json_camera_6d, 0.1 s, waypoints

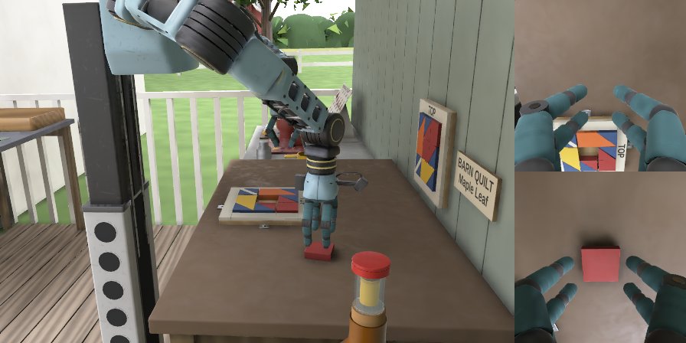R 131 127 930, 2 96 29, -30 28 -91, 59, tips 19 -38 131, 19 37 131, -19 37 131, -19 -37 131. L 83 -93 1381, 3 96 29, 99 1 -12, 29, tips 18 23 131, 19 -23 131, -19 -23 131, -19 23 131. Base. Camera 446, -3 -96 -29
{"right": {"position": [0.131, 0.127, 0.930], "rotation": [0.954, 0.064, -0.292, -0.298, 0.282, -0.912], "gripper": 0.059, "thumb": [0.019, -0.038, 0.131], "index": [0.019, 0.037, 0.131], "middle": [-0.019, 0.037, 0.131], "ring": [-0.019, -0.037, 0.131]}, "left": {"position": [0.083, -0.093, 1.381], "rotation": [0.114, -0.294, 0.949, 0.993, 0.008, -0.117], "gripper": 0.029, "thumb": [0.018, 0.023, 0.131], "index": [0.019, -0.023, 0.131], "middle": [-0.019, -0.023, 0.131], "ring": [-0.019, 0.023, 0.131]}, "base": [0.000, 0.000, 0.000]}

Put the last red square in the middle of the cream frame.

{"right": {"position": [0.131, 0.140, 0.933], "rotation": [0.950, 0.070, -0.304, -0.311, 0.285, -0.907], "gripper": 0.058, "thumb": [0.019, -0.038, 0.130], "index": [0.019, 0.037, 0.131], "middle": [-0.019, 0.038, 0.131], "ring": [-0.019, -0.037, 0.131]}, "left": {"position": [0.083, -0.093, 1.381], "rotation": [0.113, -0.297, 0.948, 0.993, 0.007, -0.116], "gripper": 0.030, "thumb": [0.018, 0.023, 0.131], "index": [0.019, -0.023, 0.131], "middle": [-0.019, -0.023, 0.131], "ring": [-0.019, 0.024, 0.131]}, "base": [0.000, 0.000, 0.001]}
